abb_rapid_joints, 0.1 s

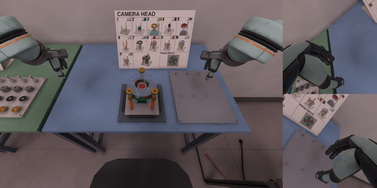R joints 118 85 -103 134 -137 88 -110, 442 -243 203, 0 1 -100, 95 -31 -1, 39, tips 12 13 105, 20 66 106, 5 65 105. L joints 135 88 -125 132 -133 77 -108, 446 283 204, 0 0 -100, -94 -34 0, 39, tips 13 -13 105, 20 -65 105, 5 -65 106. Torso joints 250. Base. Head 0 48. Camera 131 0 508, 58 0 -82, 0 -100 0
T_ROB_R: MoveAbsJ [117.5,84.6,-102.6,134.1,-136.8,87.7,-109.6], vmax, fine, tool0;
T_ROB_R: g_MoveTo 39.3;
T_ROB_R: Set_thumb [12.5,13.3,104.7];
T_ROB_R: Set_index [19.6,65.6,105.6];
T_ROB_R: Set_middle [5.3,64.8,105.0];
T_ROB_L: MoveAbsJ [134.7,87.9,-125.3,132.4,-133.2,77.2,-108.4], vmax, fine, tool0;
T_ROB_L: g_MoveTo 39.4;
T_ROB_L: Set_thumb [12.8,-13.0,104.5];
T_ROB_L: Set_index [19.8,-65.1,105.4];
T_ROB_L: Set_middle [4.9,-65.0,105.6];
Set_torso [250.2];
Set_base [0.0,0.0,0.0];
Set_head [-0.1,48.0];

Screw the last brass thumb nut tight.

T_ROB_R: MoveAbsJ [116.5,90.3,-103.5,133.0,-136.8,85.5,-114.2], vmax, fine, tool0;
T_ROB_R: g_MoveTo 39.5;
T_ROB_R: Set_thumb [12.3,13.3,104.2];
T_ROB_R: Set_index [19.6,65.7,105.6];
T_ROB_R: Set_middle [5.3,64.9,105.0];
T_ROB_L: MoveAbsJ [134.7,87.8,-125.3,132.3,-133.2,77.2,-108.4], vmax, fine, tool0;
T_ROB_L: g_MoveTo 39.0;
T_ROB_L: Set_thumb [13.2,-13.5,104.4];
T_ROB_L: Set_index [19.8,-65.0,105.4];
